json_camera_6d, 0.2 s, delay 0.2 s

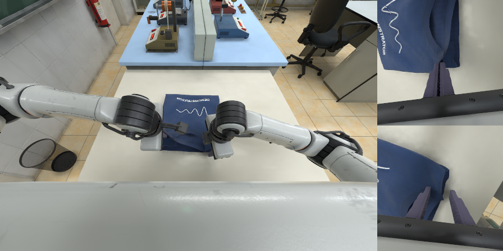R 85 89 508, -2 41 91, 17 90 -40, 47. L -98 34 488, 0 21 98, -1 98 -21, 2. Base. Head 0 58. Camera 1319, 0 -53 -85
{"right": {"position": [0.085, 0.089, 0.508], "rotation": [0.985, -0.147, 0.087, 0.170, 0.902, -0.398], "gripper": 0.047}, "left": {"position": [-0.098, 0.034, 0.488], "rotation": [1.000, 0.006, -0.004, -0.007, 0.978, -0.210], "gripper": 0.002}, "base": [0.000, 0.000, 0.000], "head": [0.000, 1.012]}

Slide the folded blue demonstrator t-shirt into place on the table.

{"right": {"position": [0.083, 0.091, 0.516], "rotation": [0.985, -0.147, 0.089, 0.170, 0.913, -0.370], "gripper": 0.032}, "left": {"position": [-0.098, 0.034, 0.489], "rotation": [1.000, 0.006, -0.003, -0.006, 0.978, -0.209], "gripper": 0.002}, "base": [0.000, 0.000, 0.000], "head": [0.000, 1.012]}
